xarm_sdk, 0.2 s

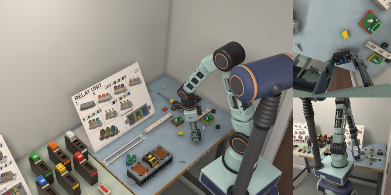R 327 -38 51, -16 -20 -97, 76 -64 0, 57. Base. Camera -496 985 1382, 58 -49 -65, -62 -78 4
arm.set_servo_cartesian([326.8, -38.0, 51.2, 179.9, 14.8, 49.8])
arm.set_gripper_position(352)
base.move(0.0, 0.0, 0.0)

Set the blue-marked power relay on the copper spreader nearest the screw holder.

arm.set_servo_cartesian([326.3, -11.5, 64.5, 180.1, 15.0, 34.3])
arm.set_gripper_position(299)
